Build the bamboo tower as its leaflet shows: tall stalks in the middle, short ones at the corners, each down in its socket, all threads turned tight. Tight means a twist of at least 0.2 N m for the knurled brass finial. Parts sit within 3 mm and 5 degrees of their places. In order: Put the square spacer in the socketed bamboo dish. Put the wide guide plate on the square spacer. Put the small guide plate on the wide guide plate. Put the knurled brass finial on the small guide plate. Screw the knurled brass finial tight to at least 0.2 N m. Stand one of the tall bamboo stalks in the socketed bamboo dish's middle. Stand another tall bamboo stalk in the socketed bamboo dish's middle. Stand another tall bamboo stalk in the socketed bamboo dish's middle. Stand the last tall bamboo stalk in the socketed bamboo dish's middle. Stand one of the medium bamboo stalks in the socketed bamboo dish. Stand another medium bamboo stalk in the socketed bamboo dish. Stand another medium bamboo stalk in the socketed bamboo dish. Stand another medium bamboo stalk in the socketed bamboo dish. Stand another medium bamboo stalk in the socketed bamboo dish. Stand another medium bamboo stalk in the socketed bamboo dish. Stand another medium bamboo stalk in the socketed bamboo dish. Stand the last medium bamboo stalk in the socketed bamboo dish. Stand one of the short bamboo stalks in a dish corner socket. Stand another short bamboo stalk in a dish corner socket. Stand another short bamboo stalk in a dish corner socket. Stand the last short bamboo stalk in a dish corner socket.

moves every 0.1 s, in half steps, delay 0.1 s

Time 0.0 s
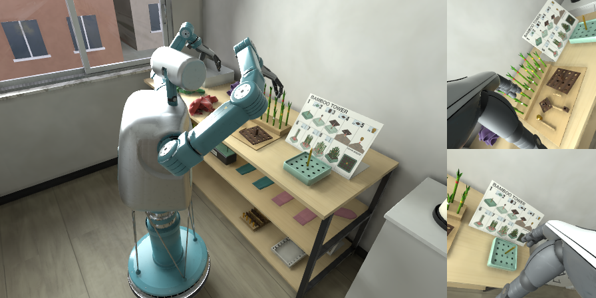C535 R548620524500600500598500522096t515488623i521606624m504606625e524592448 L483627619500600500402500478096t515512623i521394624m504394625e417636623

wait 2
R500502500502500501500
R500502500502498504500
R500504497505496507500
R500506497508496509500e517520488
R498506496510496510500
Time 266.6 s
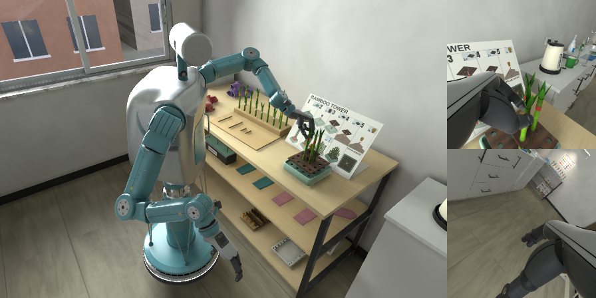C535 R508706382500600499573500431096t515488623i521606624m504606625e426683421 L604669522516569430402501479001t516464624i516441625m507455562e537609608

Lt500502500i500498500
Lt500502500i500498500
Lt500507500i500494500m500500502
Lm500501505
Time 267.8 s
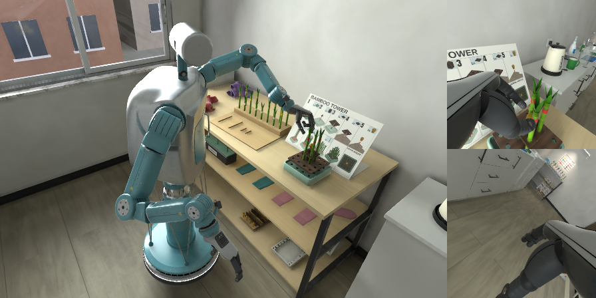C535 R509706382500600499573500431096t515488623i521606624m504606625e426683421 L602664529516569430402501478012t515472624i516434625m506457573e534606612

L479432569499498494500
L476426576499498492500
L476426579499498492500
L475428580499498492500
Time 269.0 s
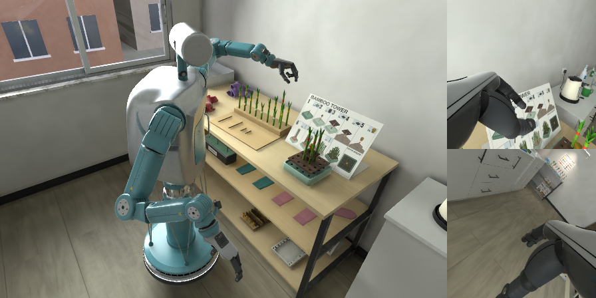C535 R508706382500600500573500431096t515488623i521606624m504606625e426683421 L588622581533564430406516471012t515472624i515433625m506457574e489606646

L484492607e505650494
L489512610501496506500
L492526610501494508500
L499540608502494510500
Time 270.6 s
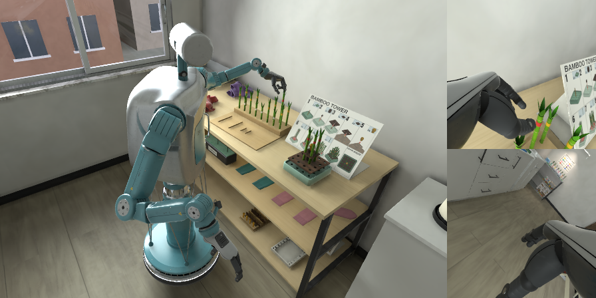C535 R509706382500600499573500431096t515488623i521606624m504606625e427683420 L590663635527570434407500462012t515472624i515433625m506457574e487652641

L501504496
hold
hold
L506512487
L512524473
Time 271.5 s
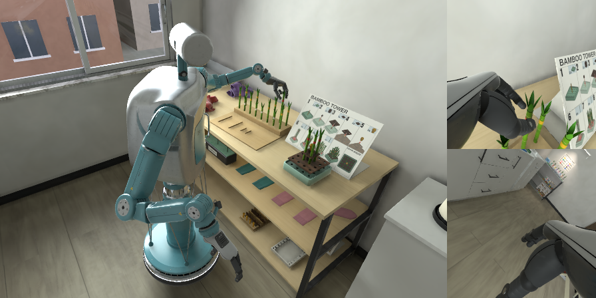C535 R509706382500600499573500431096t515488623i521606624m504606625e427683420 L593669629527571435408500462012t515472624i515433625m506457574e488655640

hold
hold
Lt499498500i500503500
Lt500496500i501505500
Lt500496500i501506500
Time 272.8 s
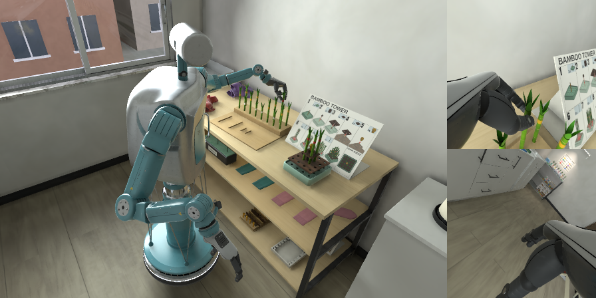C535 R509706382500600499573500431096t515488623i521606624m504606625e426683420 L593669628527571435408500462001t515466624i516443625m506456573e488656640

L500486500t501489497i502510497m500500497
L500470500i501510497m500500497
L500448500m500500497
L500430500m500500497
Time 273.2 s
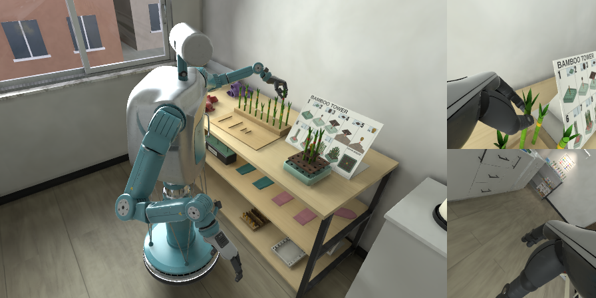C535 R509706382500600499573500431096t515488623i521606624m504606625e427683420 L593665628527571435408500462000t516465624i516443625m506456569e488654640

L498412496500504500500
L496400492500506500500m500500497
L495392488500508500500
L494390482500510500500m500500497
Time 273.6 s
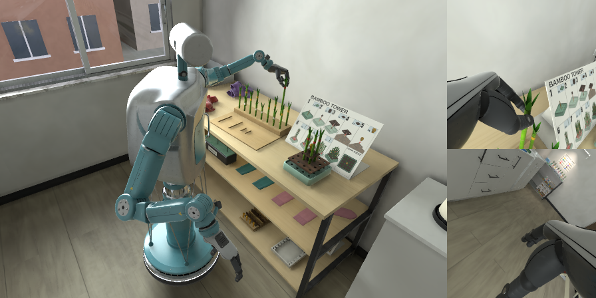C535 R509706382500600499573500431096t515488623i521606624m504606625e426683420 L592646627525571434407500464000t516465624i516444625m506456566e491645643

L496400476500510500500e514426511
L498414475500510500500e520442504
L501424467498510499500m500499498e546484486
L512426445498512499500e574506467
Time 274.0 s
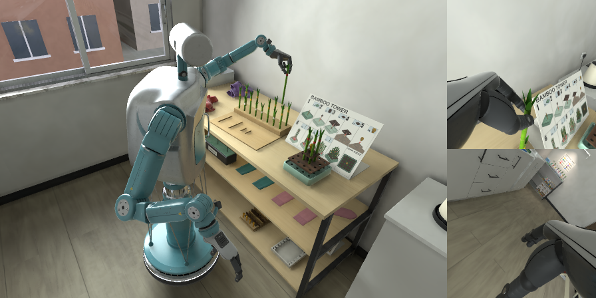C535 R508706382500600499573500431096t515488623i521606624m504606625e427683420 L591626622520571433404500471000t516465624i516444625m506456564e495631645

L521436418498514499500
L525456401498516499500
L526480394500516500500
L527496392500516500500
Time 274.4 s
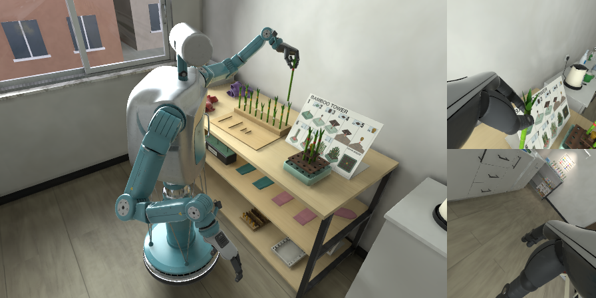C535 R509706381500600499573500431096t515488623i521606624m504606625e427683420 L595615604513570430402500482001t516465624i516444625m506455563e510632638

L528506391498514499500
L527512390498514499500
L527514392498514499500
L527516392498514499500
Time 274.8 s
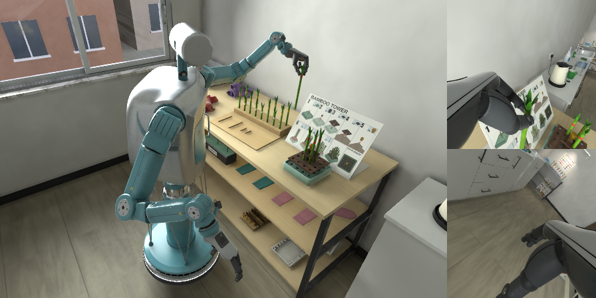C535 R509706382500600499573500431096t515488623i521606624m504606625e427683420 L601616581505570429400500492001t516465624i516444625m506455563e522634629

L527522392500514500500
L527526392500512500500
L526528394501512498500
L524530395500512497500
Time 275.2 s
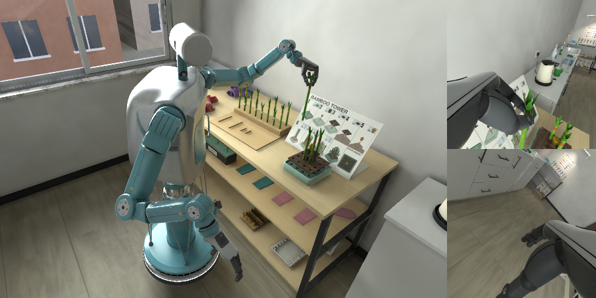C535 R509706382500600499573500431096t515488623i521606624m504606625e427683420 L606620561499570429400500501001t516465624i516444625m506455563e532636617

L524534398498512499500
L522542401500510500500
L517546413500508500500
L509548432498506499500
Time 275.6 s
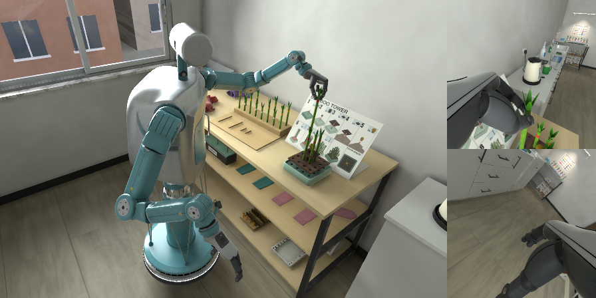C535 R509706382500600499573500431096t515488623i521606624m504606625e427683420 L612629537492570429401500511001t516465624i516444625m506455563e539638604

L504544454498504499500
L499534473
L499524486
L498516493
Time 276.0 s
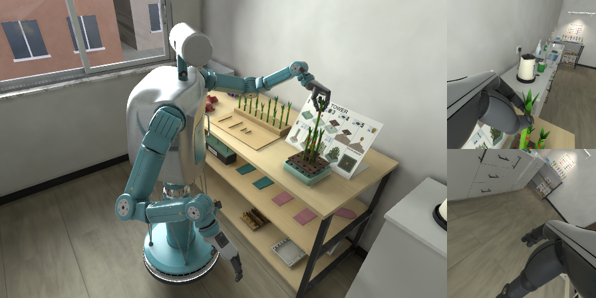C535 R509706382500600499573500431096t515488623i521606624m504606625e426683420 L612637528491570429401501513001t516465624i516444625m506455563e540643598

L501510498
L502506501
L500504500
L500502500
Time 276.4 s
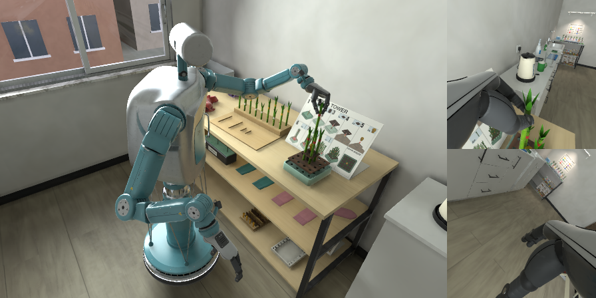C535 R509706382500600499573500431096t515488623i521606624m504606625e426683420 L612640527491570429401501513001t516465624i516444625m506455563e539644597

hold
hold
hold
L500504503502500501500
L502508504502500504500
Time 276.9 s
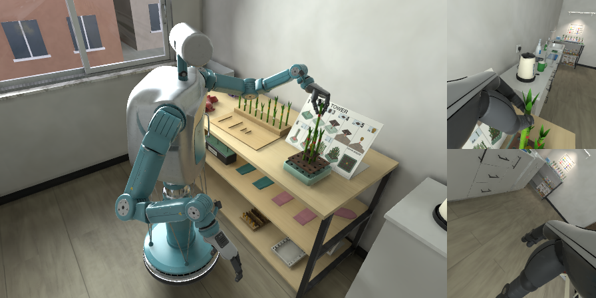C535 R509706382500600499573500431096t515488623i521606624m504606625e426683420 L613640527491570429401501513001t516465624i516444625m506455563e539645598

L505508504
L503508500
L500508500e499498507
L500508500
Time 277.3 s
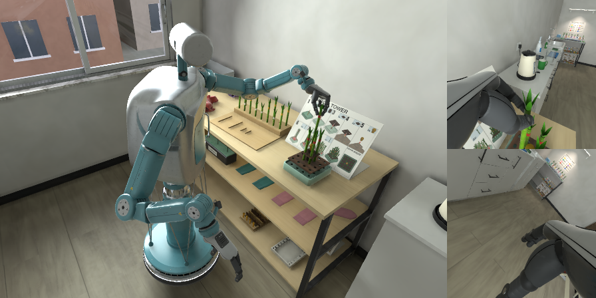C535 R509706382500600499573500431096t515488623i521606624m504606625e427683420 L613642528490570430401499513001t516465624i516444625m506455563e539645597

L499506502
L500506500
L500506500
L500506500
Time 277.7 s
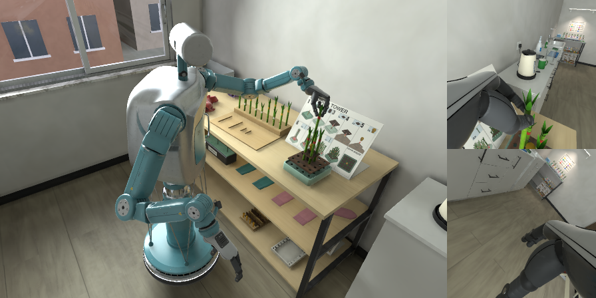C535 R509706382500600499573500431096t515488623i521606624m504606625e426683420 L613643528490570430401499513001t516465624i516444625m506455563e539645598

L500506500
L500508500
L500512500
L500512500
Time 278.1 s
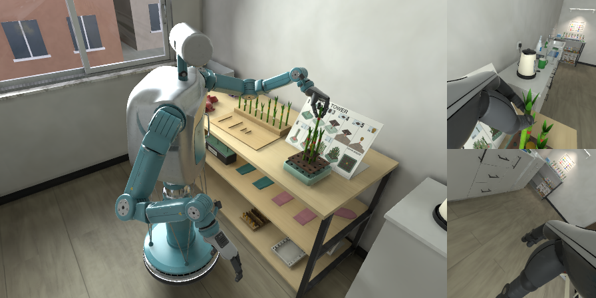C535 R509706382500600499573500431096t515488623i521606624m504606625e426683420 L613645528490570430401499513001t516465624i516444625m506455563e539646598

L500512500
L500512500
L500512500
L499512502
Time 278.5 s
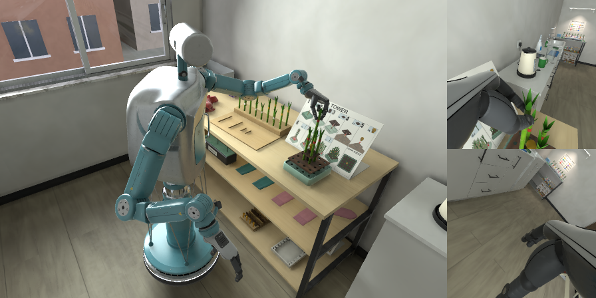C535 R509706382500600499573500431096t515488623i521606624m504606625e427683420 L613647528490570430401499513001t516465624i516444625m506455563e538647599

L499512502
L500510500
L500510500
L500512500
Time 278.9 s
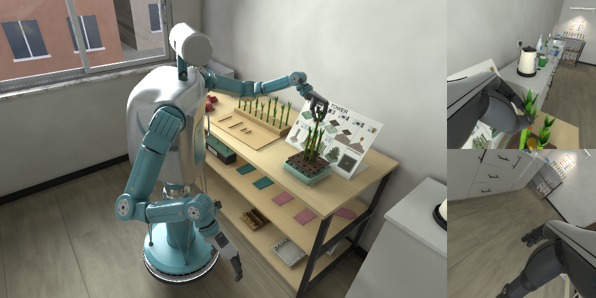C535 R509706382500600499573500431096t515488623i521606624m504606625e426683420 L613650528490570430401499513001t516465624i516444625m506455563e537648599

L500512500
L500512500
L500512500
L500512500
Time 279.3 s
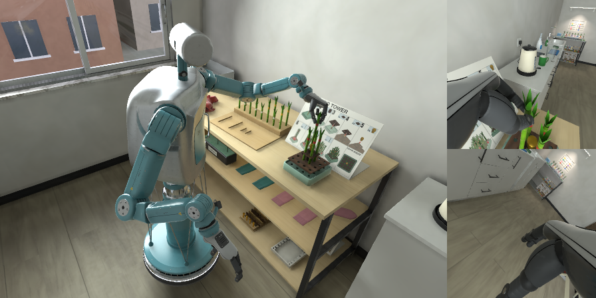C535 R509706382500600499573500431096t515488623i521606624m504606625e426683420 L613652528490570430401499513001t516465624i516444625m506455563e537650599

L500512500
L500512500
L500512500
L500512500
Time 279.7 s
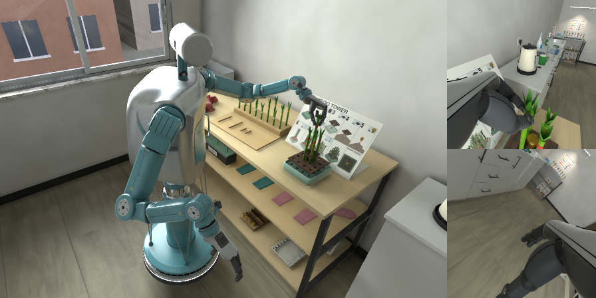C535 R509706382500600499573500431096t515488623i521606624m504606625e426683420 L613655528490570430401499513001t516465624i516444625m506455563e536651599

L500512500
L500512500
L500512500
L500510500
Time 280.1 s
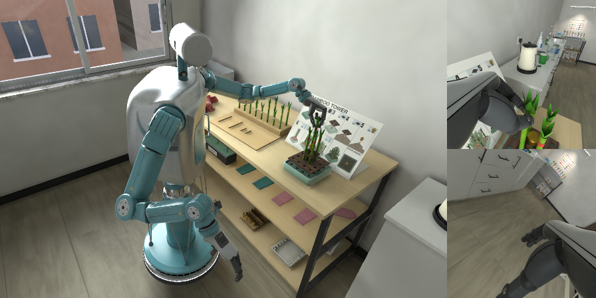C535 R509706382500600499573500431096t515488623i521606624m504606625e426683420 L613658528490570430401499513001t516465624i516444625m506455563e536652599

L500510500
L500512500
L500512500
L500512500
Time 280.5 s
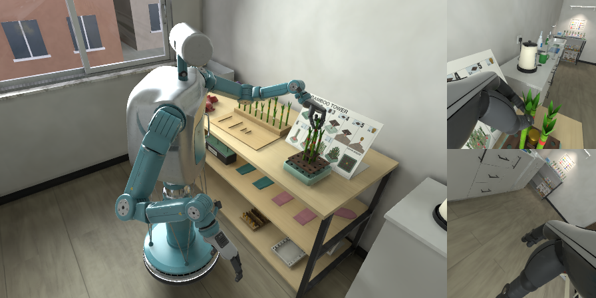C535 R509706382500600499573500431096t515488623i521606624m504606625e426683420 L613660528490570430401499513001t516465624i516444625m506455563e535653599

L500512500
L500512500
L500510500
L500512500
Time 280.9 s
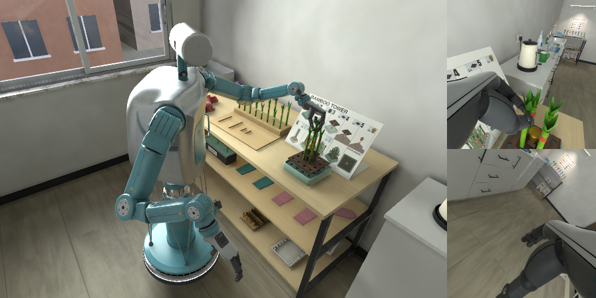C535 R509706382500600499573500431096t515488623i521606624m504606625e426683420 L613662528490570430401499513001t516465624i516444625m506455563e534655599

L498512499
L497512500
L497510500
L499512502
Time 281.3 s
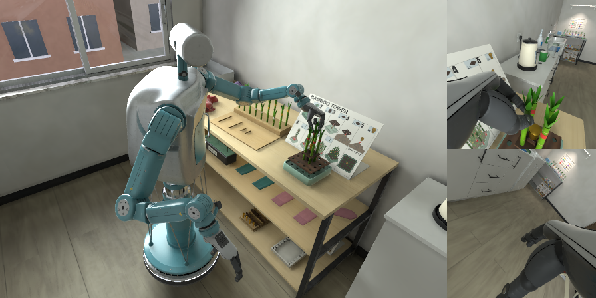C535 R509706382500600499573500431096t515488623i521606624m504606625e426683420 L612665528490570430401499513001t516465624i516444625m506455563e534656599

L499512502
L499512502
L500510500498500499500
L500512500500500497500
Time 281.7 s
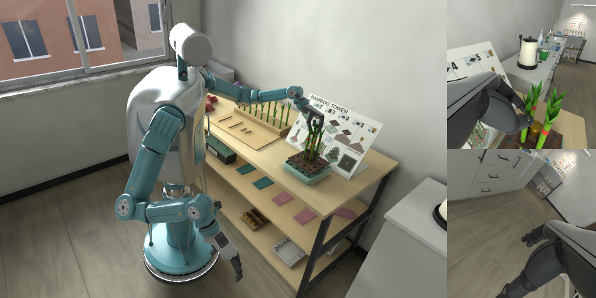C535 R509706382500600499573500431096t515488623i521606624m504606625e426683420 L612667528490570430401499513001t516465624i516444625m506455563e533657600

L497510500
hold
hold
L500500500
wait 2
